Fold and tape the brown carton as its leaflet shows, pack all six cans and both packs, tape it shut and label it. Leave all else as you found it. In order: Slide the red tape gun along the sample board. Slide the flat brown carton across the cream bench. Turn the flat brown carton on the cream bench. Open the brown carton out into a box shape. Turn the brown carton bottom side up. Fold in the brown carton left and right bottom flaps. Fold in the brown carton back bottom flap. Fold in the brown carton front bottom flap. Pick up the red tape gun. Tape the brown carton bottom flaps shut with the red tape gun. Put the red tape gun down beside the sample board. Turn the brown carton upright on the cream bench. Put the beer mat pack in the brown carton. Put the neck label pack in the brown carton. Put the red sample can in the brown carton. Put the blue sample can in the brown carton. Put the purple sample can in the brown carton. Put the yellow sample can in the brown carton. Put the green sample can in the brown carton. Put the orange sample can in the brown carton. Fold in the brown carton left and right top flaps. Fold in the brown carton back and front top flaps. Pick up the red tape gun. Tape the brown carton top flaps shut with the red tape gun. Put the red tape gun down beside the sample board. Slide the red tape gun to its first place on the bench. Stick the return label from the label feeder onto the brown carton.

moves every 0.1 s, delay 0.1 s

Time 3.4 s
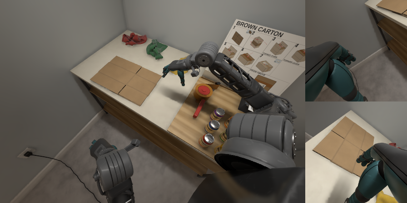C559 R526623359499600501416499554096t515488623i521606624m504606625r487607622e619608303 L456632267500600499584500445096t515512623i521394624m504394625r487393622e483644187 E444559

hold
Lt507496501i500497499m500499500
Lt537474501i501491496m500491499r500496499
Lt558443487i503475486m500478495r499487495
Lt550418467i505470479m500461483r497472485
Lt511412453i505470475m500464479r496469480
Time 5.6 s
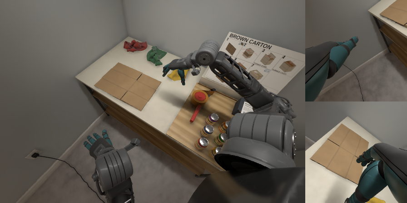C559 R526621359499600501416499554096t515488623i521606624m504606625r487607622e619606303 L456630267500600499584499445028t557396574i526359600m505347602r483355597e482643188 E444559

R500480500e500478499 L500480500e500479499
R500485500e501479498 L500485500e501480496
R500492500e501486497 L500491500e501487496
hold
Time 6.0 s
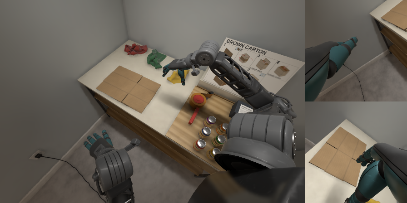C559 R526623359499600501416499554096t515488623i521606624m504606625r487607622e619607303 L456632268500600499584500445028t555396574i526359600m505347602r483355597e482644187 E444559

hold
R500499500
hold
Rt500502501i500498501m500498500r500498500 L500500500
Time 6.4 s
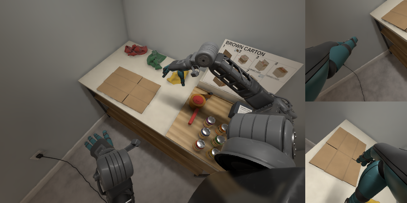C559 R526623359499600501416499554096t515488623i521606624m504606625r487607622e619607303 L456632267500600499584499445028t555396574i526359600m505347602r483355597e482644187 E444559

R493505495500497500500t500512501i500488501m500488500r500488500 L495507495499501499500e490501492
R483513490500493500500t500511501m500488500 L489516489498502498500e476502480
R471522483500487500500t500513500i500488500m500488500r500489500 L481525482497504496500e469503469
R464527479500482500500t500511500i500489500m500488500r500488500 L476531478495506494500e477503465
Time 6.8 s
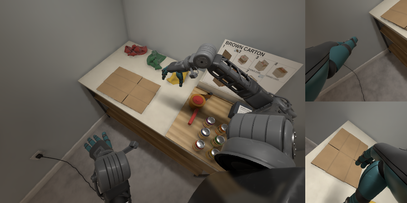C559 R522626356499600501413499549081t515499624i521594625m504595625r487596622e618607305 L453636265502600497583497444028t555396574i526359600m505347602r483355597e475645180 E444559

R461531476500478500500t500512500i500489500m500488500r500488500 L474536476494508493500e477501462
R459532476500475500500t500507500i500497500m500498500r500493500 L474538475493508492500e467496458
R458533474499474500500t500501500i500499500m500499500r500499500 L472538473493508492500e467493459
R457532475499473501500t500507500i500495500m500497500r500498500 L471537473493508491500e480494465
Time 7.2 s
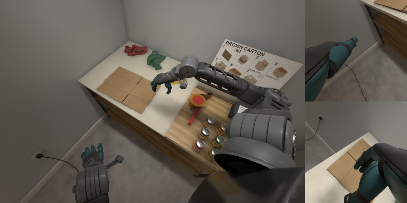C559 R506639346500600501402500519059t515510624i521584626m504586625r488584622e613601316 L443651254511599488575484436028t555396574i526359600m505347602r483355597e463644164 E444559

R463529478500476501500t499500500i500499500m500499500r500499500 L476535477494508492500
R469525481500481500500t500508500i500496500m500498500r500498500 L480530480495506494500
R473522484500485500500t500499500i500500499m500498500e473495523 L482526482496505495500
R474521485500487501500i500499500r500499500e473516511 L482524483497504496500
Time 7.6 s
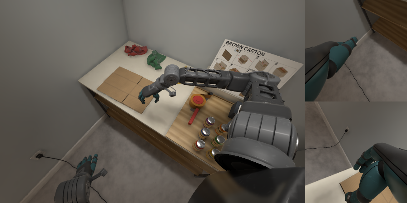C559 R491651337501600500401501488053t515515624i521581626m504584625r488583622e602594330 L434664244519596478566471431028t555396574i526359600m505347602r483355597e461642155 E444559

R474520484499488501500i500501500 L484523483497504496500
R481513488499492500500 L489516488
hold
hold
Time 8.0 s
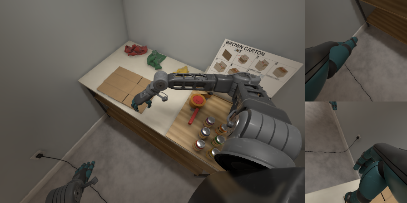C559 R483657332500600500403500474054t515513624i521581625m504582625r488582622e594603330 L429672239523594474561466429028t555396574i526359600m505347602r483355597e460642151 E444559

L501500501
R500500499
B501500496
B502500487
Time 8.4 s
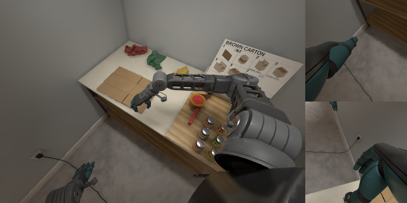C559 R483657332500600500403500475054t515513624i521581625m504582625r488582622e595603330 L429672239522594474562466429028t555396574i526359600m505347602r483355597e460642151 E444559

B504500474
B506500462
B508500451
B509501442
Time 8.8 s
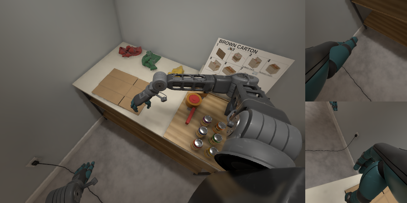C559 R483657332500600500403500475054t515513624i521581625m504582625r488582622e596603329 L429672239522594474562466429028t555396574i526359600m505347602r483355597e458642152 E444559

B511501434
B512502427
R500500501 B513503421
B514503418
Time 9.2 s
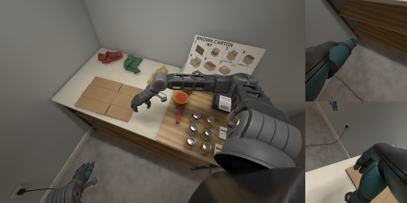C559 R483657332500600500403500475054t515513624i521581625m504582625r488582622e594603330 L429672239522594474562466429028t555396574i526359600m505347602r483355597e460642151 E444559

B514504416
R500500501501500500500 B513505416
B512506418
B512506422
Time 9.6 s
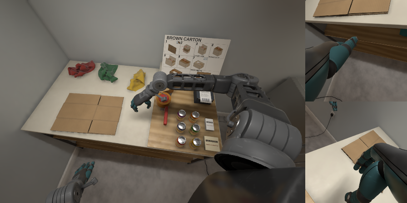C559 R483657332500600500403500475054t515513624i521581625m504582625r488582622e597603328 L429672239522594474562466429028t555396574i526359600m505347602r483355597e458642153 E444559

B511506427
B509506434
B507506442
B506505452
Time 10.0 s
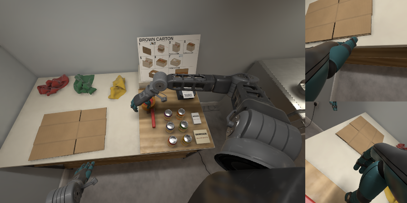C559 R483657332500600500403500475054t515513624i521581625m504582625r488582622e596603329 L429672239522594474562466429028t555396574i526359600m505347602r483355597e458642152 E444559

B505504463
B503502475
B501501487
hold
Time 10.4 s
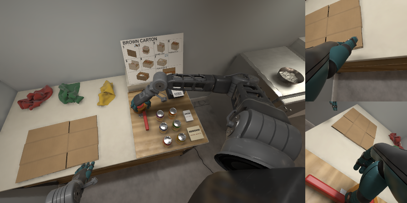C559 R483657332500600500403500475054t515513624i521581625m504582625r488582622e595603330 L429672239522594474562466429028t555396574i526359600m505347602r483355597e460642151 E444559

hold
hold
hold
hold
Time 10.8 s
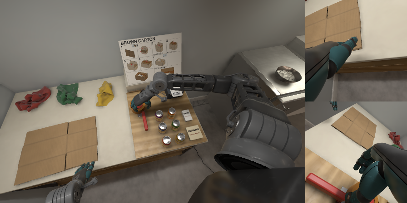C559 R483657332500600500403500475054t515513624i521581625m504582625r488582622e594603330 L429672239522594474562466429028t555396574i526359600m505347602r483355597e460642151 E444559

hold
hold
E503500
E518501
E546502
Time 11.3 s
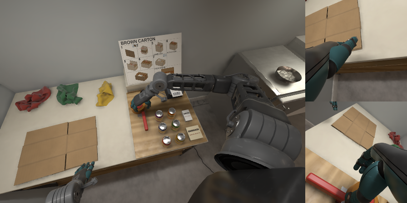C559 R484657332500600500403500476054t515513624i521581625m504582625r488582622e596603329 L429672240522594474561466428028t555396574i526359600m505347602r483355597e459642151 E444559

E580504
E613505
E638507
E652507
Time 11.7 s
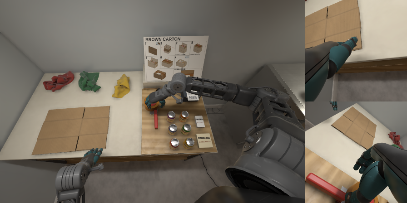C560 R524657331500600500401500515054t515513624i521581625m504582625r488582622e626602285 L438671266511594468529466410028t555396574i526359600m505347602r483355597e432641173 E467560

E652507
E640506
E615505
E581504
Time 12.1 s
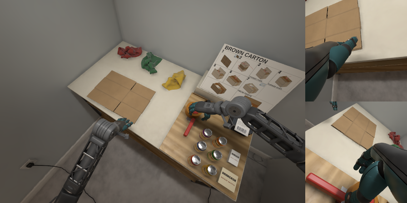C562 R572656304500600500423500563054t515513624i521581625m504582625r488582622e636602213 L465671294492594467479466408028t555396574i526359600m505347602r483355597e412641217 E498561

hold
hold
hold
hold
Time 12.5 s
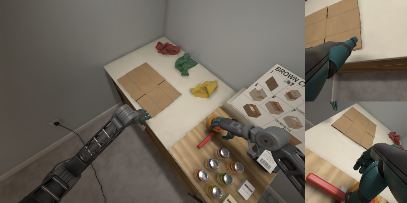C562 R586656288500600500438500578054t515513624i521581625m504582625r488582622e629602185 L479671300486594469460466415028t555396574i526359600m505347602r483355597e411641236 E510562

hold
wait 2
R500507500
R501515500
R501522500
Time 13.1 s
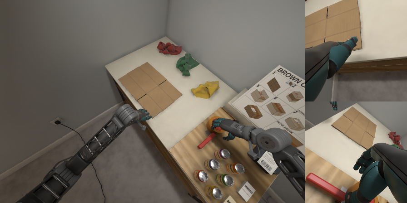C562 R586658287500600500438500579054t515513624i521581625m504582625r488582622e628603184 L479671300486594469459466415028t555396574i526359600m505347602r483355597e411641236 E510562

R501525500
R501528500
R501529500
R501529499500501500500
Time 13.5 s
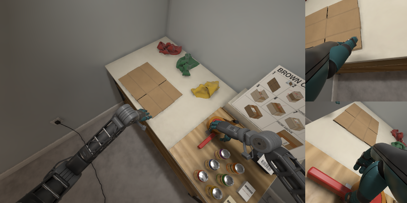C562 R587668287500600500438500579054t515513624i521581625m504582625r488582622e625608184 L479671300486594469459466415028t555396574i526359600m505347602r483355597e411641236 E510562

R501528500
R501527500
R501525500
R501523500
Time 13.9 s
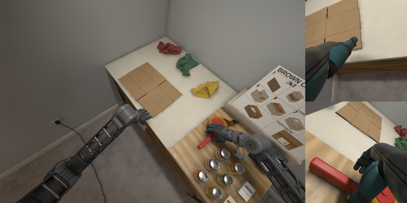C562 R587681287500600500439500579054t515513624i521581625m504582625r488582622e622613185 L479671300485594469459466415028t555396574i526359600m505347602r483355597e411641236 E510562

R500521500
R500517500
R500513500
R500507500
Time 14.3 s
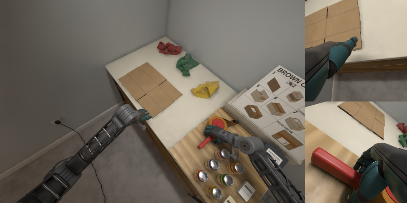C562 R588688287500600500439500579054t515513624i521581625m504582625r488582622e620616185 L479671300486594469459466415028t555396574i526359600m505347602r483355597e411641236 E510562

hold
R500500500
Rt500506500i500494500m500494500r500494500
Rt500512500i500488500m500488500r500488500
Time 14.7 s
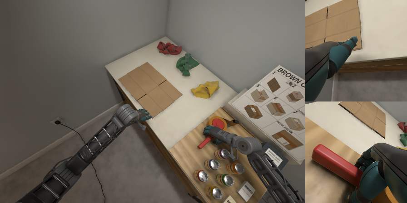C562 R587689287500600500439500579052t515513624i521580625m504580625r488581622e620616185 L479671300486594469459466415028t555396574i526359600m505347602r483355597e411641236 E510562

Ri500488500m500488500r500488500
Rt500511500i500488500m500487500r500488500
Rt500510500i500488500m500488500r500488500
Rt500510500i500495500m500494500r500494500
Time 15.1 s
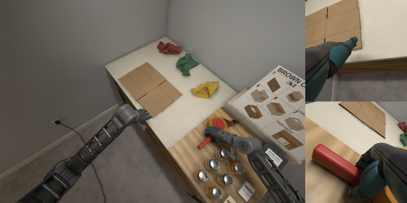C562 R587689287500600500439500579020t515528625i521563626m504563626r488563622e620616185 L479671300486594469459466415028t555396574i526359600m505347602r483355597e411641236 E510562

Rt500504500i500499500m500500499r500495500
Rt501506498i500496499m500497499r500498499
Rt502519493i499487496m500493497r500496499
Rt504530487i499481493m500489496r500494498
Rt504533485i499481492m501489495
Rt504534485i499480492m501488495r501494498
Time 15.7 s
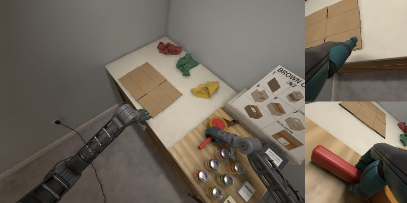C562 R587689287500600500439500579016t515531624i521562625m504562625r487562622e620616185 L479671300486594469459466415028t555396574i526359600m505347602r483355597e411641236 E510562

Rt504533485
hold
Rt503531487m500489496
R500500500t503529488i500482493m500490496r500495498
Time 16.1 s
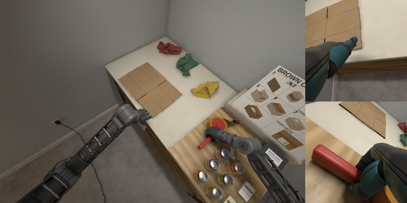C562 R587689287500600500439500579016t515531624i520562625m504562625r488562622e620616185 L479671300486594469459466415028t555396574i526359600m505347602r483355597e411641236 E510562

R496498497t503527489
R491496494t502526490i501484494m501491497r500496499
R484496489t502525491
R478496486t501524491i500485495m501492497
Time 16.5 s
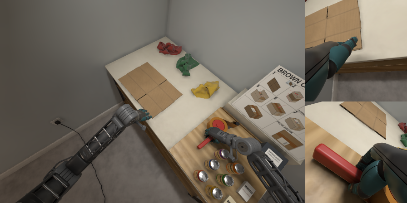C562 R584688285500600500439500579016t516530624i521562625m504561626r487561622e620616183 L479671300486594469459466415028t555396574i526359600m505347602r483355597e411641236 E510562

R472497482t501523492i499486495
R469497480t500522492m500493497
R468499479
R468499480
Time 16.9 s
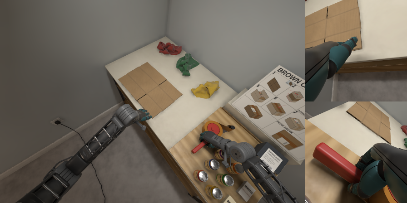C562 R574687278500600500439500579016t516530624i521562626m504562626r487561622e619616178 L479671300486594469459466415028t555396574i526359600m505347602r483355597e411641236 E510562

R468499480t500523492i499485495m500492497
R468499480t500524491r501496498
R468499479e486510484
R468499479500501501500
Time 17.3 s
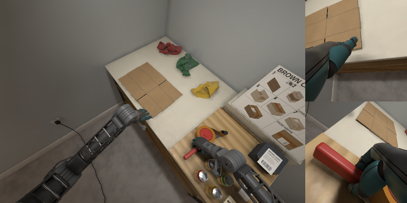C562 R561687270500600500439500579016t516531624i521562626m504562626r487561622e615619173 L479671300486594469459466415028t555396574i526359600m505347602r483355597e411640236 E510562

R468499479m501492496r500497499
R468499480
R468499480t500523492
R468499480
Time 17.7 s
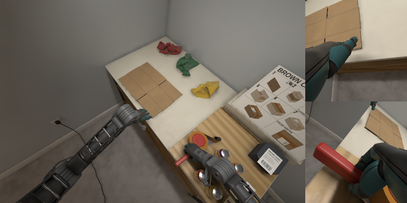C562 R547687260500600500440500580016t516531624i521562626m504562626r487561622e608623166 L479671300486594469459466415028t555396574i526359600m505347602r483355597e411641236 E510562

R469500479
R470500481
R474501483
R479501487
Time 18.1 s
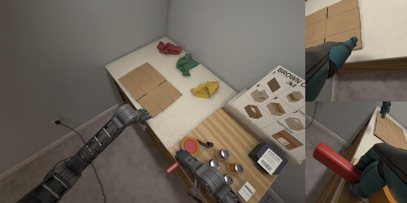C562 R536688253500600500440500580016t515530624i521562626m504562626r487561622e601627161 L479671300486594469459466415028t555396574i526359600m505347602r483355597e411641236 E510562

R485502490
R491502494t500518494i500489496m500494497
R495502497t500506498i500496499m500498499r500499500
Rt500499500i500501500m500501500r500501500
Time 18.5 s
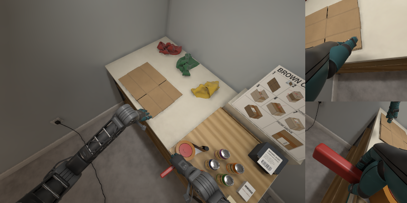C562 R530689250500600500440500580017t515530624i521562626m504562626r487561622e597628158 L479671300486594469459466415028t555396574i526359600m505347602r483355597e411641236 E510562

Rt500497500i500503500m500503500r500504500
R500500500500500499500t500496500i500505500m500505500r500505500
Rt500485499i500516499m500515499r500513500
Rt500488500i500513500m500513500
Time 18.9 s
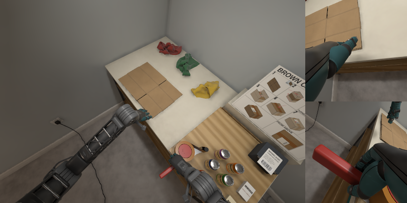C562 R530689249500600500440500580030t515523624i521569626m504568625r487567622e597628158 L479671300486594469459466415028t555396574i526359600m505347602r483355597e411641236 E510562

Rt500492500r500511500
Rt500499500r500505500
hold
R501498500
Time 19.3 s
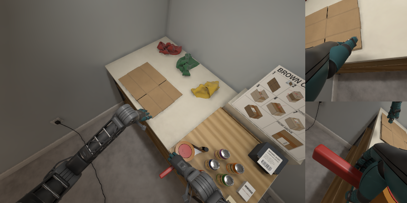C562 R530689249500600500440500580047t515516624i521578626m504577625r487577622e597628158 L479671300486594469459466415028t555396574i526359600m505347602r483355597e411641236 E510562

R501489500i500499500
R500479500
R500474500
R500475500
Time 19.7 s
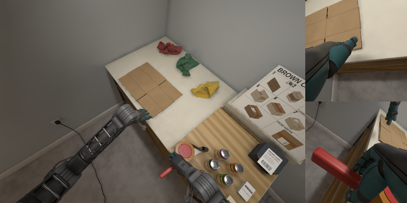C562 R530683249500600500440500580046t515516624i521577626m504577626r487577622e598627158 L479671300486594469459466415028t555396574i526359600m505347602r483355597e411641236 E510562

R500484500
R500493500
hold
hold
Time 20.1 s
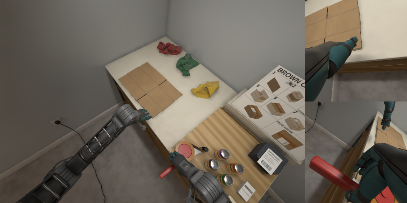C562 R530678249500600500440500580046t515516624i521577626m504577626r487578622e599627158 L479671300486594469459466415028t555396574i526359600m505347602r483355597e411641236 E510562

Ri500501500
Rt515508501i501510500m500505501r500501500
Rt540527494i502532495m500517502r500512501
Rt552548478i504552482m500550495r498535498
Rt537563461i504549477m500566479r496552487
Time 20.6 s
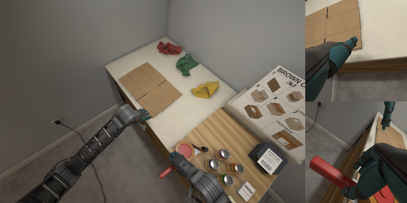C562 R530678249500600500440500580048t543531623i522598624m504589628r487585623e599627158 L479671300486594469459466415028t555396574i526359600m505347602r483355597e411641236 E510562

Rt501565454i503531480m501552476r496551476
Rt488543469i502512490m501526482r497532479
Rt489521483i501508492m500509491
Rt494505497m500504496r500505495
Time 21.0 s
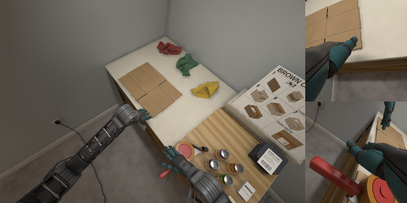C562 R530678249500600500440500580029t561601576i526639602m505651605r483642601e599627158 L479671300486594469459466415028t555396574i526359600m505347602r483355597e411641236 E510562

R501500502t495502500
R503501516500502500500t496501501 L500501500
R506502532500503500500 L500502500
R509503548499505500500 L500504501
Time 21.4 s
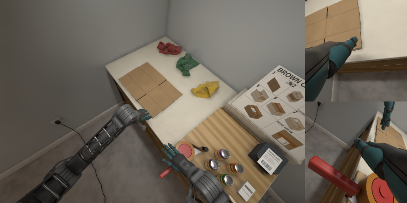C562 R531678253500600500441501581030t556604574i527644597m504653602r483645598e598630163 L479671300486594469459466415028t555396574i526359600m505347602r483355597e411641236 E510562

R512504557499506500500e486524542 L500504501
R513504563499507500500e483523547 L500505500
R513504564499507500500e482519549 L500505500
R513504564499508499500e483515550 L500505500
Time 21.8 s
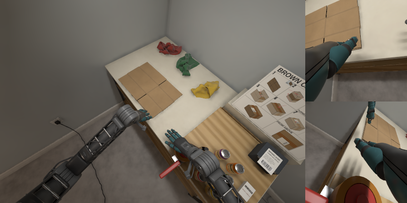C562 R536680276500600498448502585030t556604574i527644597m504653602r483645598e591639182 L479673300485594469459466415028t555396574i526359600m505347602r483355597e411641235 E510562

R513504563499509499500 L500505500
R513504563499510499500 L500505500
R513504563499511499500 L500505500
R513505563499511499500 L500506500
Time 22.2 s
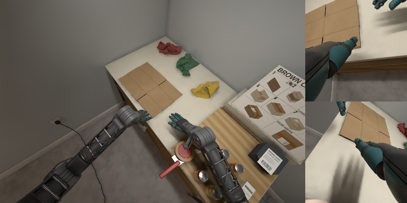C562 R542682305501600495461505592030t556604574i527644597m504653602r483645598e584642203 L479675300485594469459466415028t555396574i526359600m505347602r483355597e411641235 E510562

R513505563499512499500 L499506500
R513506563499512499500 L499506500
R512506563499513499500e485483554 L500506501
R512508562499513499500e497472558 L500508501
